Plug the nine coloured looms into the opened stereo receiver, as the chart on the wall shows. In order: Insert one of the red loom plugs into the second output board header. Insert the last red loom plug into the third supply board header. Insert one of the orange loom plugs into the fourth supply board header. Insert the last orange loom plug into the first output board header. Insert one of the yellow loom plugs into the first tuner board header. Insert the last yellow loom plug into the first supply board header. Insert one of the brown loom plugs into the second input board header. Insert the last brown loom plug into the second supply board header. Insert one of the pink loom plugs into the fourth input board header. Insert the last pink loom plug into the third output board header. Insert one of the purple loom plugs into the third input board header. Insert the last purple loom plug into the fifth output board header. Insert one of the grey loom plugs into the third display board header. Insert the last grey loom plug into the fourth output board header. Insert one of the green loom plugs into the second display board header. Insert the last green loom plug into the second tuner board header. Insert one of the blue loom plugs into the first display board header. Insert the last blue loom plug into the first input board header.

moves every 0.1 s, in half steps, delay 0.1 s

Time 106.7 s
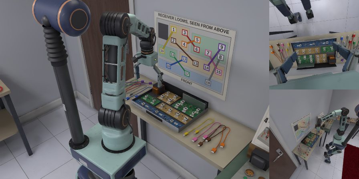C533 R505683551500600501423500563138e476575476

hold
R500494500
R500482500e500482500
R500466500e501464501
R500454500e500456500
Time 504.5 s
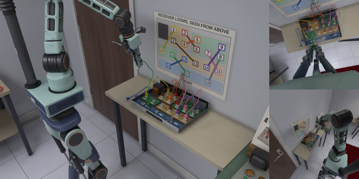C533 R493661564522596519566500425011e402556571

R513554499499528482500
R513538499500532480500
R514530498499532482500
R517530497499532482500
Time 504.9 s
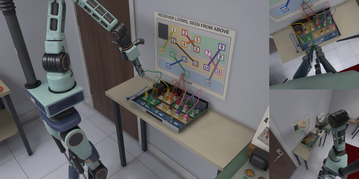C533 R496675564535593514551493415011e404557573

R516528499499532482500
R512524497497528483500
R510518497498522486500
R508516499499518487500e515496476
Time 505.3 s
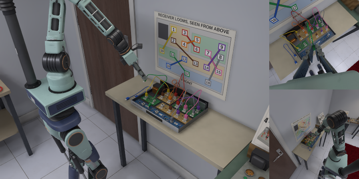C533 R499681564549587503529487405011e405558575

R506518499501518491500
R502518497500516493500e504522552
R506514499499514492500e495534578
R510510500498516489500e491540587
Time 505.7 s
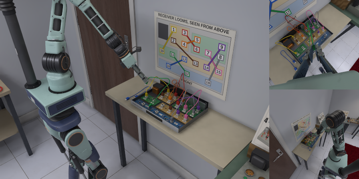C533 R501685563555583496515485402011e407559578

R510514500499518487500e491554597
R513522499499524484500e486576618
R516526499499530482500e482596623
R516528499499532482500e481602612
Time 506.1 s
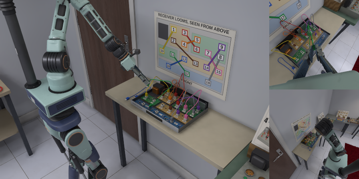C533 R502688563560579489503484401011e405571598

R514528498500532480500e481596590
R514528495500532480500e486590571
R512530497497532480500
R514530498497532480500
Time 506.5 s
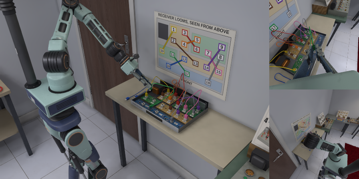C533 R506695563567569471474485405011e402592618

R514530498499532482500
R514528498499532482500
R514528498499532482500
R513530499499532482500
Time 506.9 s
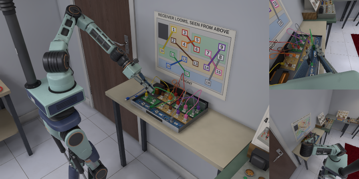C533 R509700562567560456452489413011e400609628

R514536498499530482500
R512550497500528483500
R508564499499522487500
R506574499500512493500
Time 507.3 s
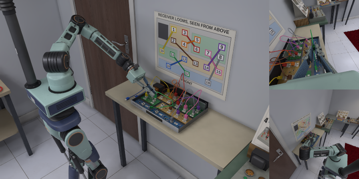C533 R512710562561549438430497429011e403625632

R501572498501504496500
R500556500
R499536502
R500518500
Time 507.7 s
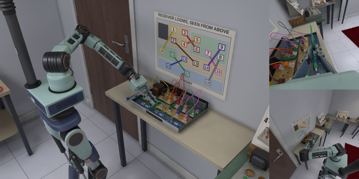C533 R513724562559546434426500433011e406641633

hold
hold
hold
hold
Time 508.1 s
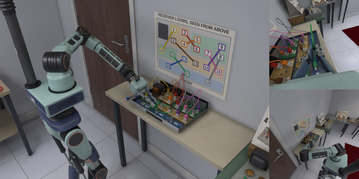C533 R513727562559547435426500433011e406642633

R500506503
R502512504500502500500
R502516504
R502516504
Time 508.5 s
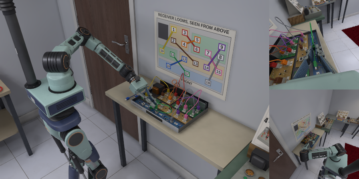C533 R513728562559547434425500433011e407643633

R502512501
R504510498
R505510496
R504510498
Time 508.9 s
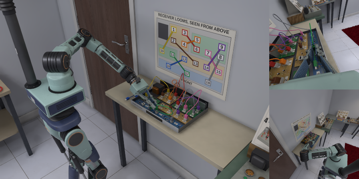C533 R514731562559547434425500434011e408645632

R502512501
R502516501500498500500
hold
hold
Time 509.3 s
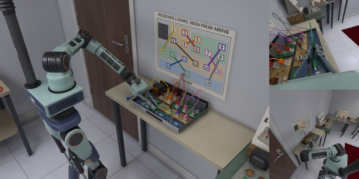C533 R514732562559546434425500434011e408647632

hold
R502514501
R500518500
R500522500
R500524500
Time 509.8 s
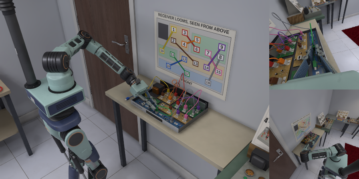C533 R514733562559545433425500434011e407649632

R500518500
hold
hold
hold
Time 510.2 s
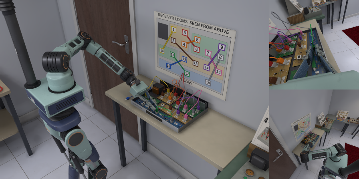C533 R514734562560545433425500433011e407650632

R500510500
R500502500502500504510
R500500500502500504507
hold
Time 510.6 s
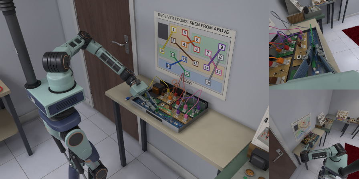C533 R514734562559546434425500433015e407649632

hold
R498496503
R487482515
R475464531
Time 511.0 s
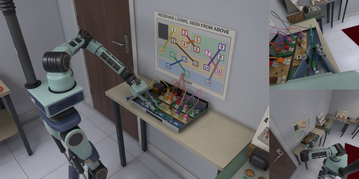C533 R513733562559547434425500433018e408647632

R463446545e449454510
R458436548e441442507
R456426550
R461422543
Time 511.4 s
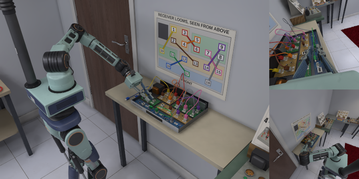C533 R505721572559547435426500433018e398637634

R476424530
R489440512
R499462502
R502480501
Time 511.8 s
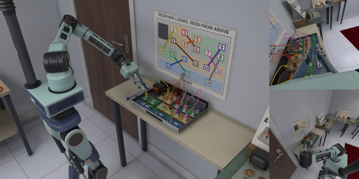C533 R500706577559547434426500433018e390622632

R500492500
R500498500
hold
hold
B499502500
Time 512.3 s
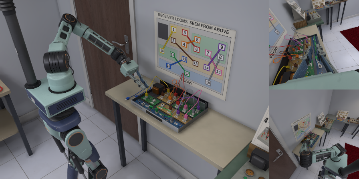C533 R500705577559547434425500433018e389620632

B495508500
B491517500
B487524500
B487525500
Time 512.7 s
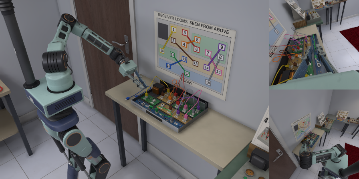C533 R497705578559547434425500433018e386621633

B489521500
B493514499
hold
hold
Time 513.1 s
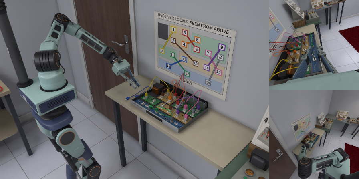C533 R487705582559547434425500433018e376621637

hold
hold
hold
hold
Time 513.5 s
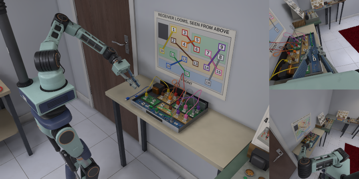C533 R487705582559547434425500433018e376621637

R505504496508500506505
R509506494517498515500
R514510491523498519500
R514510491526498522500
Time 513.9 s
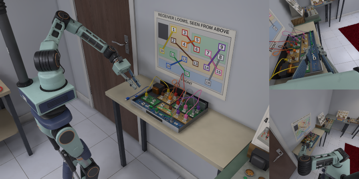C533 R488705582557553437426500433023e380614635

R516512492530496524500
R517510490530496524500
R517510490530496524500
R516510492530498524500
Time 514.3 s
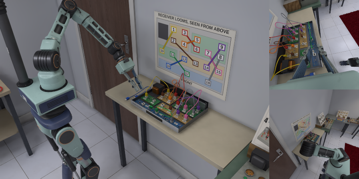C533 R491708580548571449427501432023e398595623

R516510492530498524500
R516510492530496524500
R516508492530496524500
R516508492530496524500
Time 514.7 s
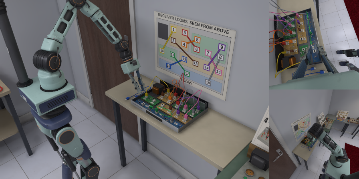C533 R495710578535587467428503431023e417579601

R516508492530498524500
R516508492530498524500
R516508492530496524500
R513510492530496524500
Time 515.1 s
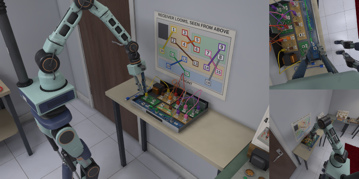C533 R499712576518598489429505430023e432575575

R513512492532498523500
R513512492531498525500
R515510493530496524500
R515510493530496524500
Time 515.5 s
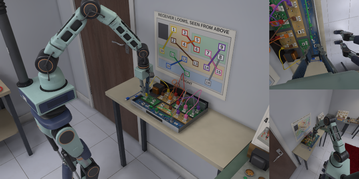C533 R502713574503600508430508429023e442580555

R513510492530498524500e543558440
R514510491531498522500e543566444
R516510492531498522500
R516508492530498524500
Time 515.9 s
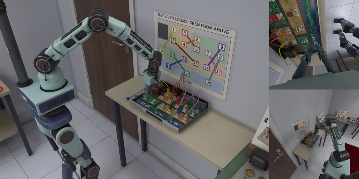C533 R506715572482593531430510429023e452592542

R514508491528498523500
R513508492526498519500
R509506494519498514500
R507504497513498509500
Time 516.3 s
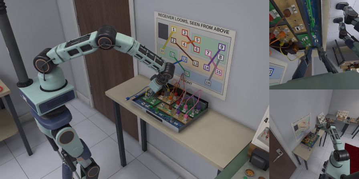C533 R508717570468582547429513430023e459611532

hold
hold
hold
hold
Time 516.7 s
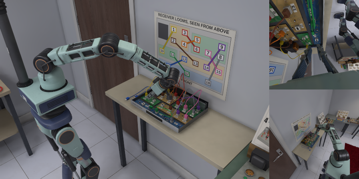C533 R510717569463576553429514431023e461617531

hold
R503520500496504509495
R504540501493506517500
R508558503492506519500
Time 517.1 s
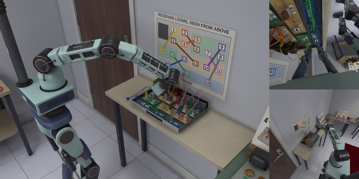C533 R510720569461576552428509432023e462619531

R507560500492506514500
R504550501497504508500
R502536501
R500520500500500500500
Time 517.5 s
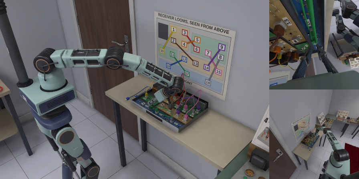C533 R511731570455574551425500434018e465636535

hold
hold
hold
hold
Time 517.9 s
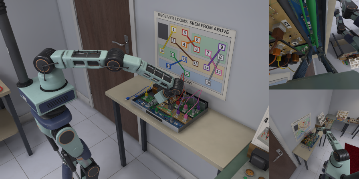C533 R511733570455574550425500434018e465639535

R503504500505498504500
R501510498507496507500
R498518499507498507500
R497516500
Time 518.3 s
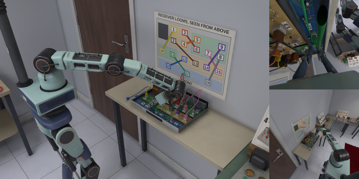C533 R511734569453571552426500433018e465645536

R497510500502500501500
hold
hold
R500500500500500500482
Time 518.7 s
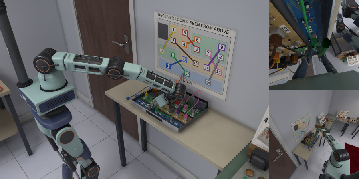C533 R511736569451570553426500432018e465651536

hold
hold
hold
hold
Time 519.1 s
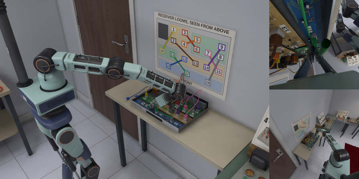C533 R511736569451570553426500432002e465651536

hold
hold
R500500500500500500516
hold
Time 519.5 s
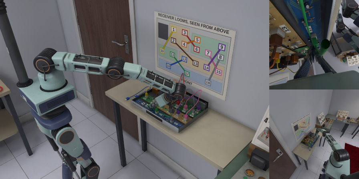C533 R511736569451570553426500432001e465651536

hold
hold
hold
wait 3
R502476501
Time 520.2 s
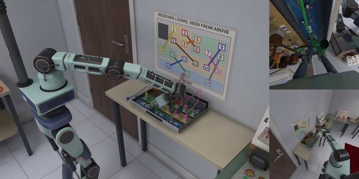C533 R511736569451570553426500432018e465651536

R502450501
R501434498
R500434500
R500446500
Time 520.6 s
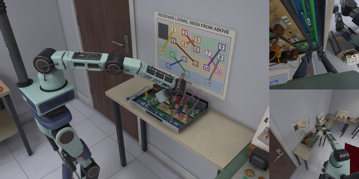C533 R511727569452570553426500432018e465641535

R500462500
R500482500
hold
hold
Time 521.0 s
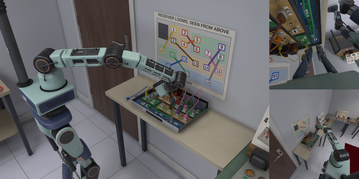C533 R511718569452570553426500432018e465634534

hold
hold
R494520505503498500505
R487542511507496497500
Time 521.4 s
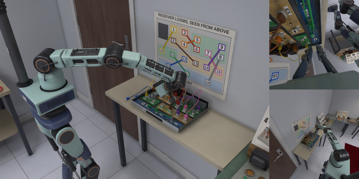C533 R511719570451570553426500432018e465634534

R487554511507496497500
R493554507506498499500
R496544505503498500500
R498532503
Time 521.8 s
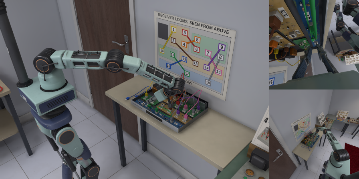C533 R509727571451568554428503431023e465641534

R499516502
hold
hold
hold
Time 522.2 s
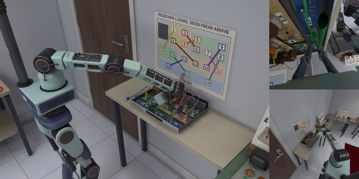C533 R509733572450568554429504430023e465645535

hold
R499506502498500503500
R498514503494500505500
R498518503
R500514503499500502500
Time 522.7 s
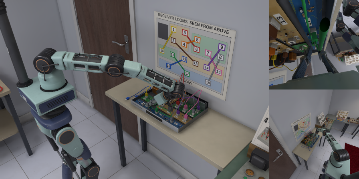C533 R508734572449568553429501430023e465648536

R500510500
hold
hold
R498500499500500500477
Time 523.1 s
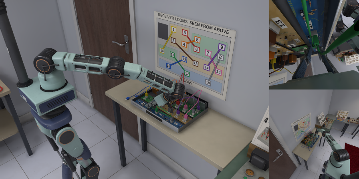C533 R509737572449568553429500430023e465651537

hold
hold
hold
hold
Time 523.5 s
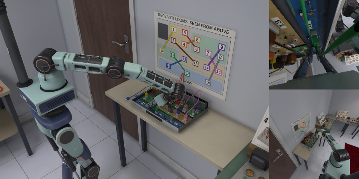C533 R508737572449568553429500430012e465650537

hold
hold
hold
R500472500
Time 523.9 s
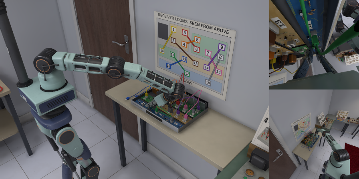C533 R508737572449568553429500430011e465650537

R502442501
R503426500498500499500
R500426503497500498500
R500432507490500490500
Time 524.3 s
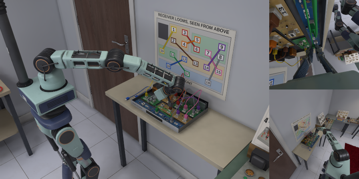C533 R509725572449569552428500430011e466640535

R499444512482500484500
R499466514475500480500e480388535
R502486514473500476500
R504496515473500476500
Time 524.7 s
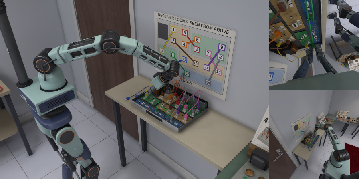C533 R509715574457579544428500431011e462616538

R502496514473500476500
R502496514473500476500
R501496516473500476500
R501496516473500476500
